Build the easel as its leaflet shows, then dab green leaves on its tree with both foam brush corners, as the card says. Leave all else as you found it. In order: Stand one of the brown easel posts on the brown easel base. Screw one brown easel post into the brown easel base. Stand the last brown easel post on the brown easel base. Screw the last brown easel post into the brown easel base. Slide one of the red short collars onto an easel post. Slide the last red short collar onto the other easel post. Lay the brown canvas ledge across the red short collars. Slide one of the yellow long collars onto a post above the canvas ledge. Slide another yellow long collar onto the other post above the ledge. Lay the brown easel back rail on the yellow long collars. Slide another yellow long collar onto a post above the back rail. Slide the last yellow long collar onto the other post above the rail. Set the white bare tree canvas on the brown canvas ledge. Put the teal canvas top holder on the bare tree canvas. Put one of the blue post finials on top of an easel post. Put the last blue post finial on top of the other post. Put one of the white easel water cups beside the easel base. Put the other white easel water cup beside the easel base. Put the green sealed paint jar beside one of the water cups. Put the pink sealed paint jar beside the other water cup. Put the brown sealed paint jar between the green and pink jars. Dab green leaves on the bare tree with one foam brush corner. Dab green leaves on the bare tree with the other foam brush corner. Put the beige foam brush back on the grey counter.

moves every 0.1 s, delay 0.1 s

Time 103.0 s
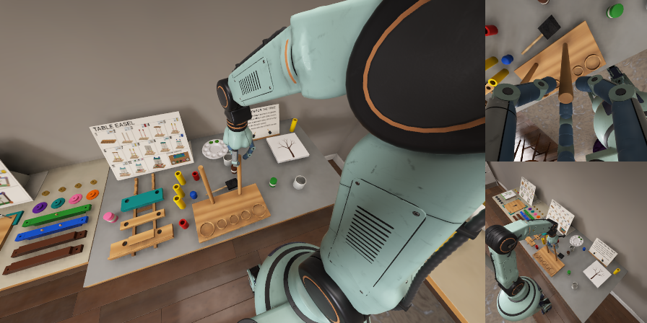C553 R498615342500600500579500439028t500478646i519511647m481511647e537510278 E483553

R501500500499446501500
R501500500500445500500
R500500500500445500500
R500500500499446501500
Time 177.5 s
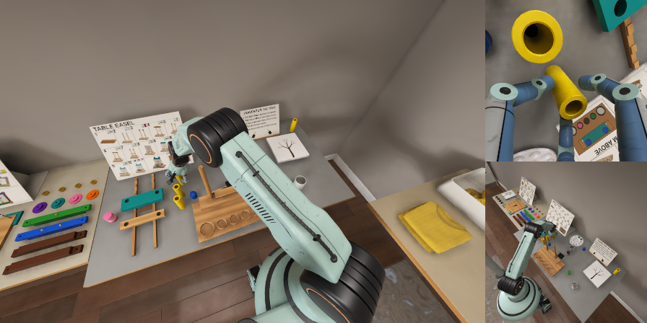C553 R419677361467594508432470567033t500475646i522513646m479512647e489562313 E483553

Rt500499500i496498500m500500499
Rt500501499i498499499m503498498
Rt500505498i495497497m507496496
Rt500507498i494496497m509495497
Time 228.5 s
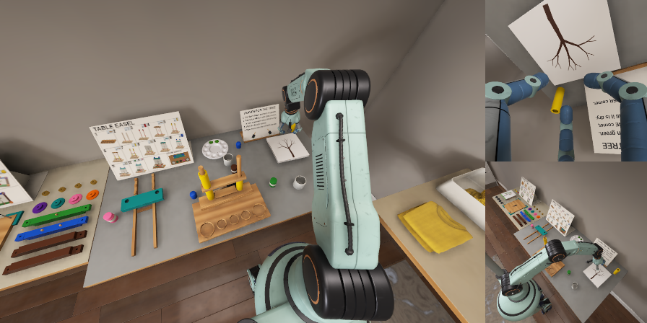C553 R567651424520595523425500566050t500467647i528517646m472517646e551549332 E483553

R517511516503503498500
R507506508
hold
R500500500
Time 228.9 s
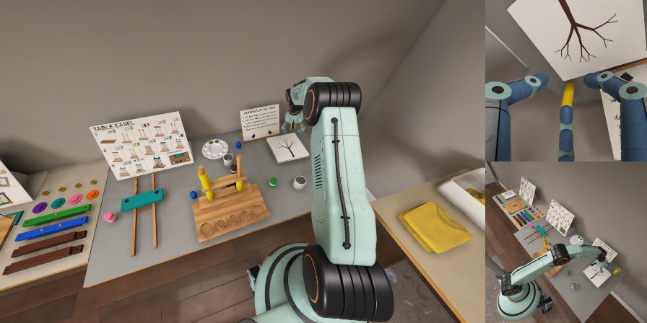C553 R573655430523594524428500569050t500467647i528517646m472517646e554557337 E483553

hold
hold
B505496500
B514489500
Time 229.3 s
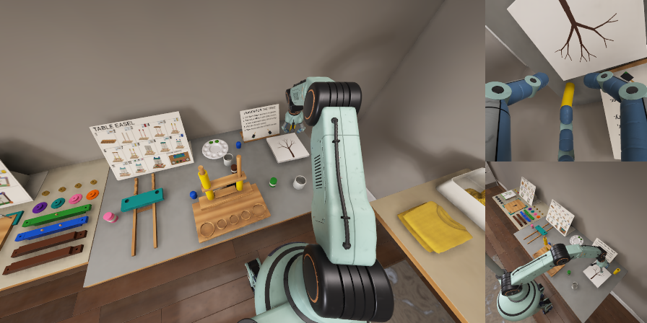C553 R574654430523594525428500569050t500467647i528517646m472517646e554557337 E483553

B524481499
B532475499
B537471499
B540469499
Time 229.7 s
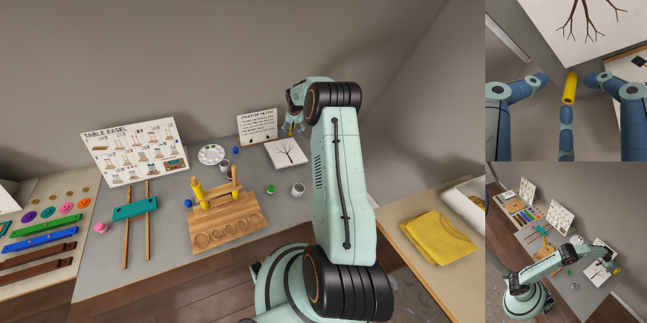C553 R573654430523594525428499569050t500467647i528517646m472517646e554557337 E483553

B540469499
B537471499
B531476499
B523482499
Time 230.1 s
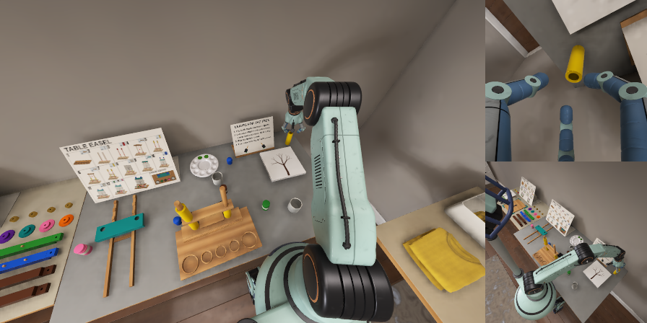C553 R573655429523594525428500569050t500467647i528517646m472517646e553557334 E483553

B513490499
hold
hold
hold
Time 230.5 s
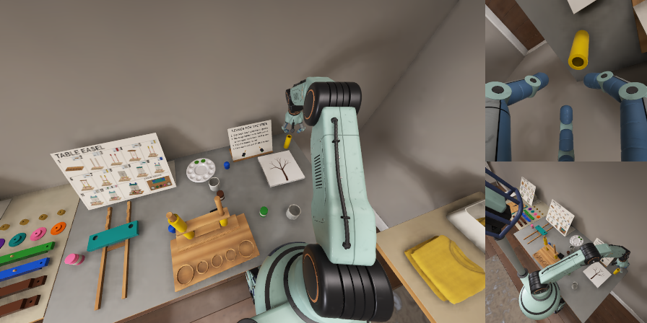C553 R573655430523594525428500569050t500467647i528517646m472517646e554557337 E483553

hold
hold
hold
hold
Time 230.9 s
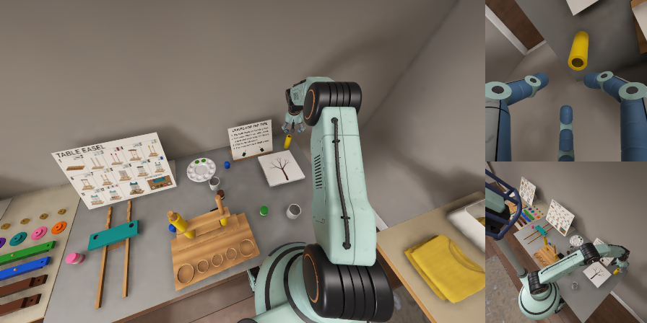C553 R573655430523594525428500569050t500467647i528517646m472517646e554557336 E483553

R498507501
R497515503
R497518503
R497516503
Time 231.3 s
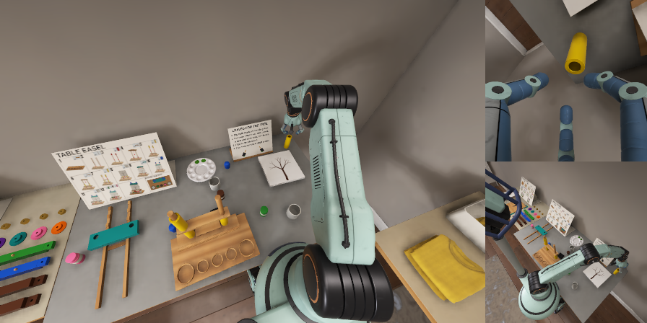C553 R573659430523594525428500569050t500467647i528517646m472517646e554559338 E483553

R498508502
hold
hold
R497508496500499499500
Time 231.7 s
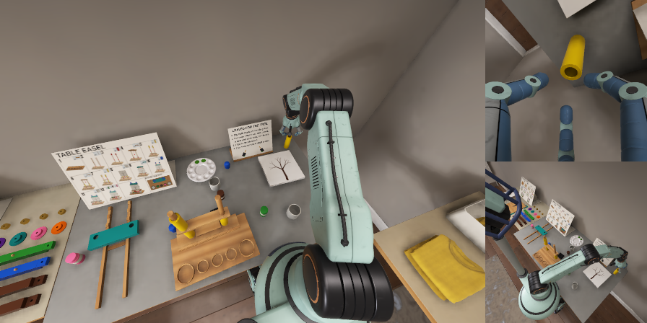C553 R572662431523594525428500569050t500467647i528517646m472517646e553562339 E483553

R495517494
R497524496
R500527499
R500526500
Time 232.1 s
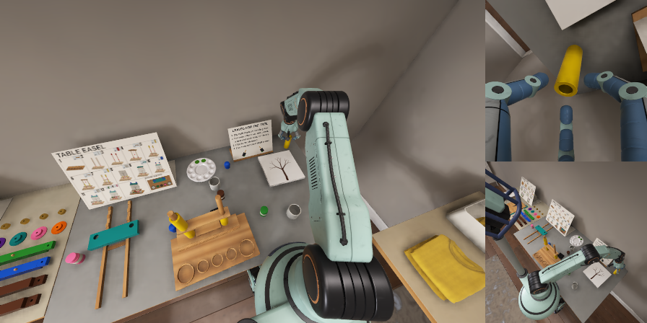C553 R571670429524594525427500568050t500467647i528517646m472517646e553564340 E483553

R500520500
R500512499
hold
hold
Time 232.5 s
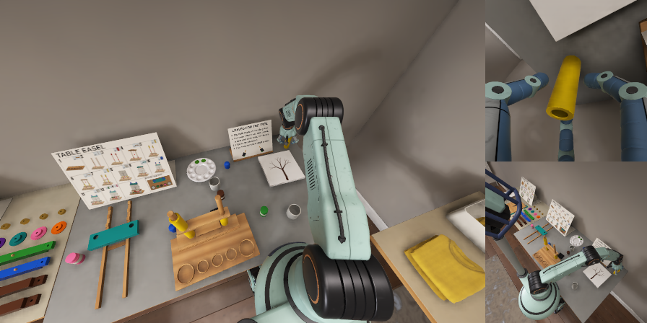C553 R571677429524594525427500568050t500467647i528517646m472517646e553570342 E483553

hold
Rt500505500i497498500m504497500
hold
Rt500505500i497498500
Rt500505500i497498500m504498500
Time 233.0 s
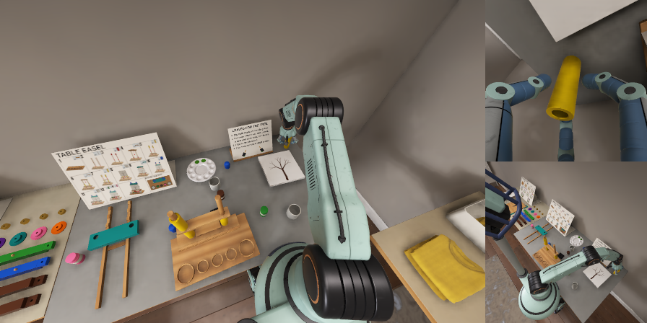C553 R571677429524594525427500568044t500471647i526516646m474515646e553570342 E483553

Rt500505500i497498500m504498500
Rt500505500i497498500m504498500
Rt500505500i497498500m504498500
Rt500503500i497498500m500499500
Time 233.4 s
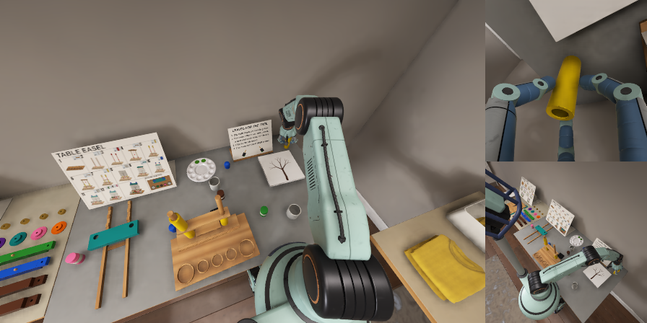C553 R571677429524594525427500568034t500477647i523513646m478513647e553570342 E483553

Rt500499500i497498501m499500500
Ri497498501
Ri496498500
Ri495497500
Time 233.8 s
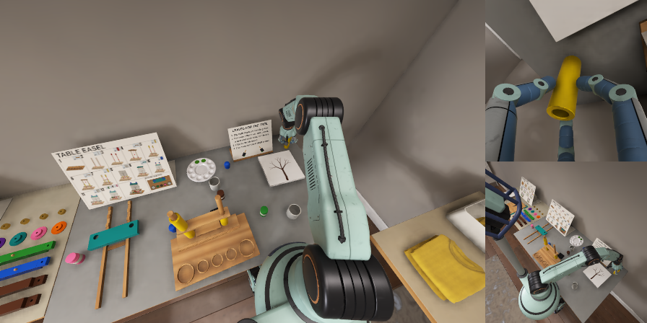C553 R571677429524594525427500568032t500476647i519511647m477513647e553570342 E483553

Rt500501500i495497500
Ri499499499m501499499
Rt500505498i496498497m506497498
Rt500508497i493496496m510495497
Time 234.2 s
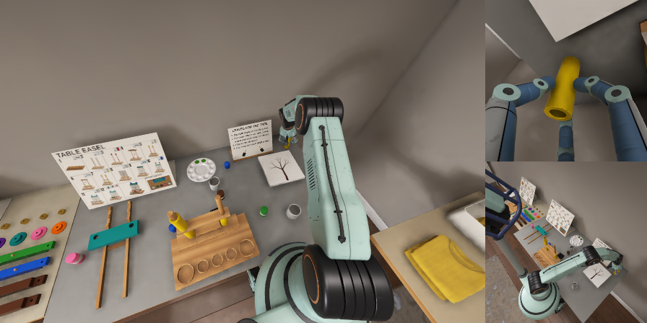C553 R571677429524594525427500568030t500476647i517509647m477513647e553570342 E483553

R500496500t500507497m509495497
R500488500i493496497
R500483500m508494497
R500483500t500506498
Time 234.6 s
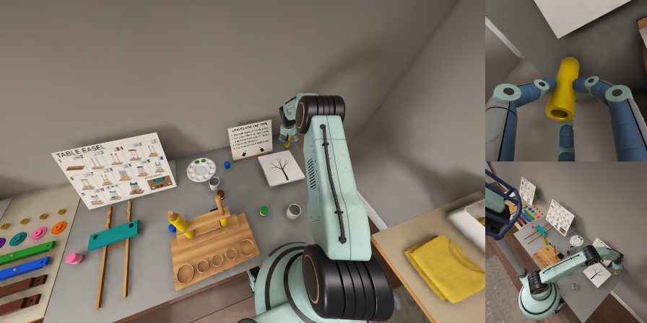C553 R571674429524594525427500568027t500478646i516509646m479513646e553568341 E483553

R500488500i492497497
R500494501m508493496
Rt500507497
R500500500m509493496
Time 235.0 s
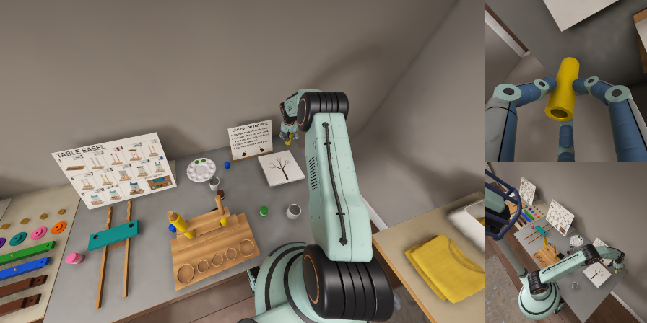C553 R571670429524594525427500568027t500478646i515509646m479512646e553565340 E483553

hold
R498496497500501500500t500508497i492496496
R494490491500504500500m510493496
R488483482500507500500
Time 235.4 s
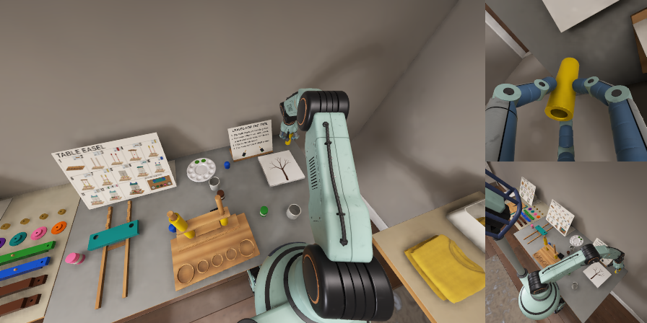C553 R570669429524594525427500569027t500478646i515509646m479512646e552564340 E483553

R481477473500509500500m511493495
R474472464499512500500t500509497i491495496
R471469458499515500500
R469468455499516501500
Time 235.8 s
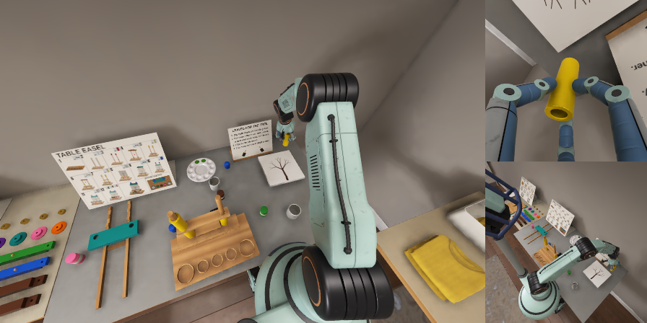C553 R563660417527594522438500578026t500478646i515509646m479513646e547551333 E483553

R468469454498517501500
R467469454498518500500
R467469454498519500500
R468469454498520501500
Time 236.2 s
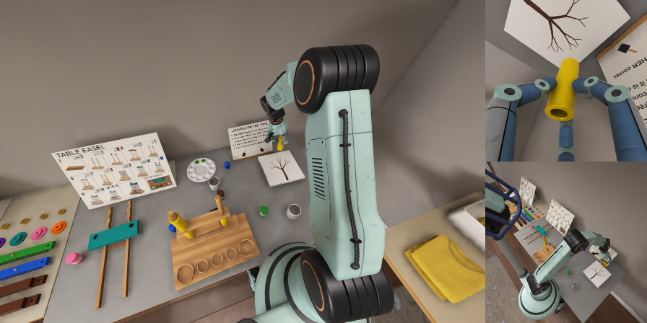C553 R547644394531594513462500593026t500478647i515509646m479513646e540535320 E483553

R468469454499521501500
R468470455499523501500
R467471454498526501500
R466472454498526501500
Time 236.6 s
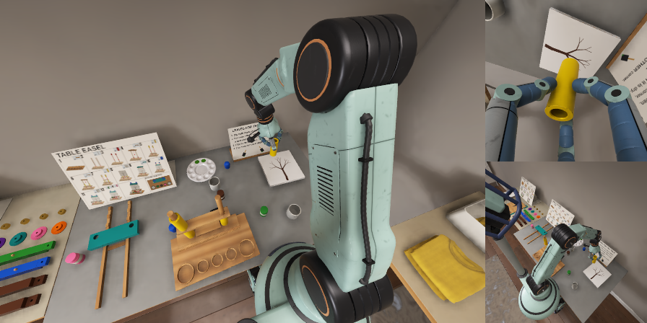C553 R533631374532595502495500600026t500478647i515509646m479513646e535523306 E483553

R465472454498524501500
R465472453499522502500
R465472453499520502500
R466474453498518501500i491497496m510491495
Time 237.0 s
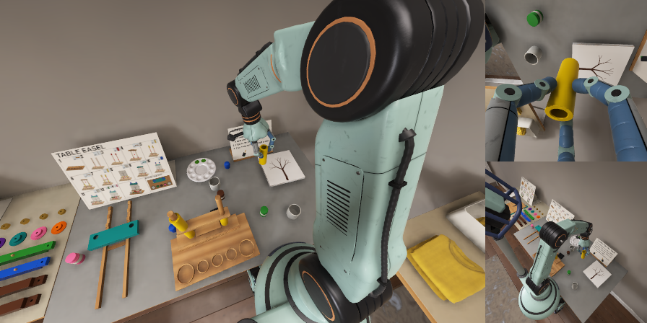C553 R519619353528595491529501596026t500478647i515509646m479513646e533516293 E483553

R466474453498517501500
R465474453499516501500
R465474453499515501500
R465474452499514501500
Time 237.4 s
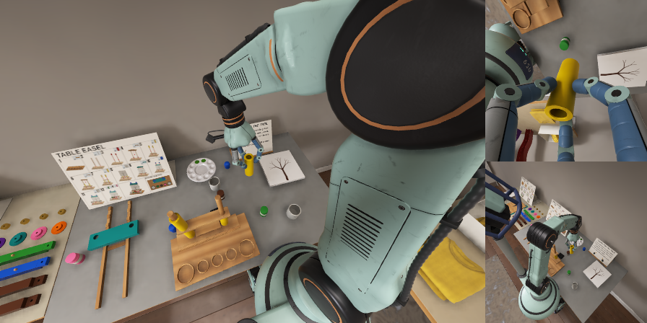C553 R503607332524596484552502586026t500478647i515509646m478512646e534511280 E483553

R465474453499512501500
R467476455499509501500
R470480460
R476486469
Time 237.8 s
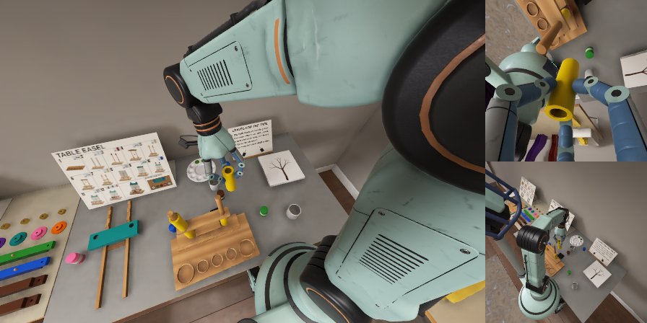C553 R489597311521596481564502577026t500478647i515509646m478512646e537508270 E483553

R482492477
R489497487
R496499495t500509496i492495496m511493495
hold
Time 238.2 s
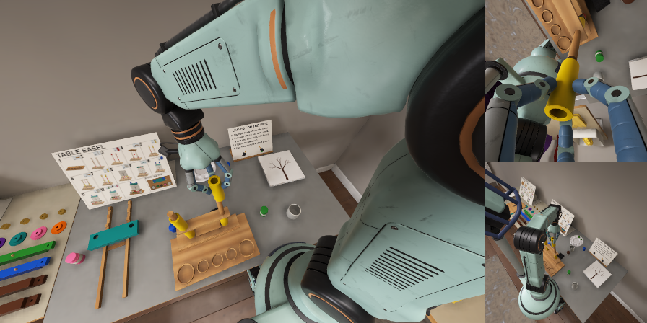C553 R483594303520596480564503577026t500478647i515509646m478512646e537507268 E483553

hold
hold
R499501500500500501500
R499503501500500502500
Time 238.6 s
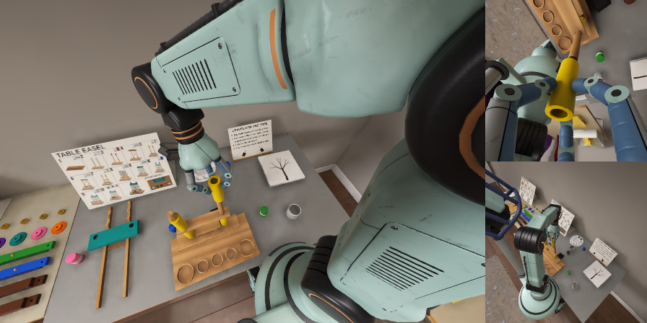C553 R483594303520596479564503577026t500479646i515509646m479513646e537507268 E483553

R499504501500500502500
R499505502501500502500
R499505502501500502500
R499505501
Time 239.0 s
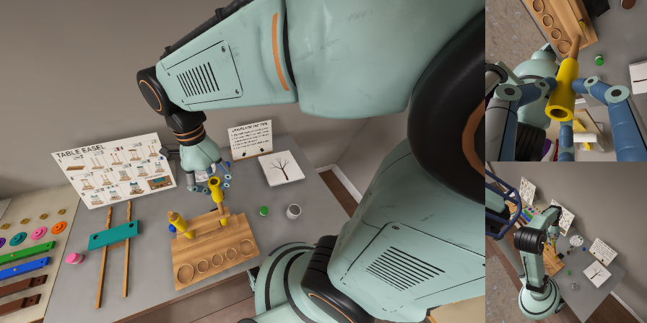C553 R482596303517596480564505577026t500479646i515509646m479513646e538507268 E483553

R500506500
R500506500
R500505500
R500505500
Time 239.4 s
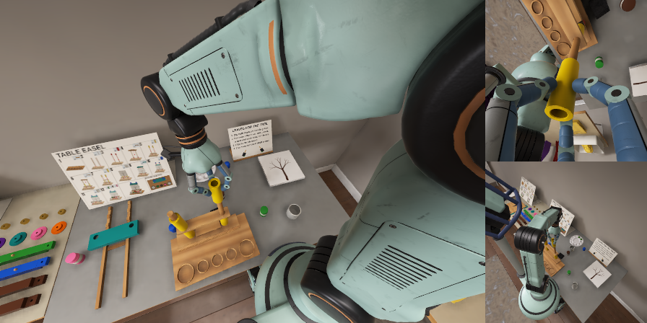C553 R482598303516597480564505577026t500479646i515509646m479513646e537507268 E483553

Ri492497497m511492495
hold
hold
R500507500
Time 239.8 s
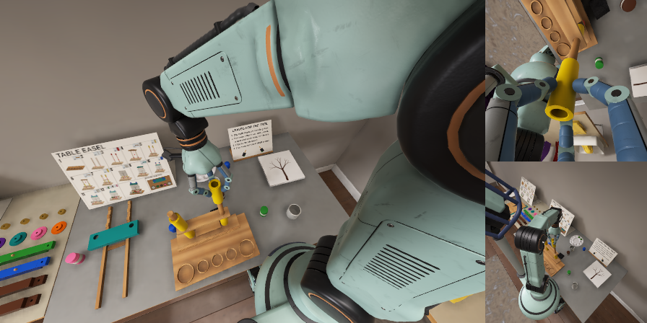C553 R482599303516597480564505577026t500479646i515509646m479513646e537507268 E483553

R500517500
R500527500
R500534499
R500539499
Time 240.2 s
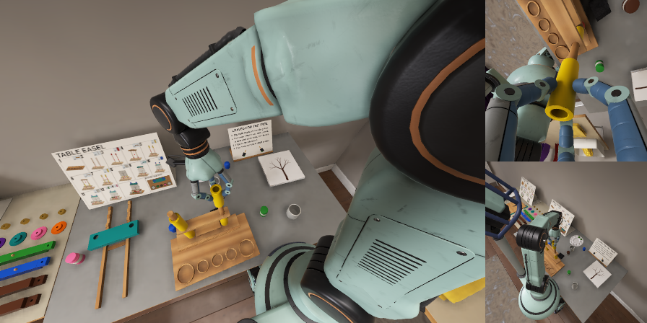C553 R482608303516597480564505577026t500479646i515509646m479513646e535508270 E483553

R501540500
R501535500
R501528499
R501519499
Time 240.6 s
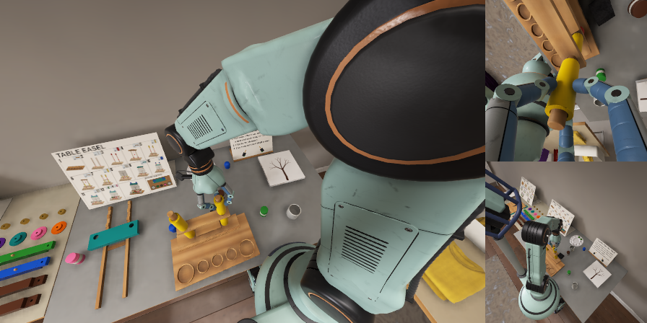C553 R482625303517597480564505577026t500479646i515509646m479513646e528511275 E483553

R501512500
R501507500
hold
hold
R501502499t500504499i496498499m505496498
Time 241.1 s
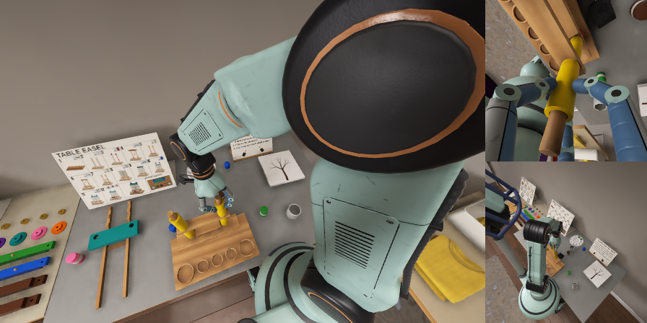C553 R482629303516597480564505577026t500478646i515509646m479513646e525512277 E483553

R501501499t500501500i499500500m501500500
Rt500498500i502501500m498501500
Rt500496500i504502500m497502500
Rt500496500i504502500m496502500
Rm498501500
Ri502502500m501499500
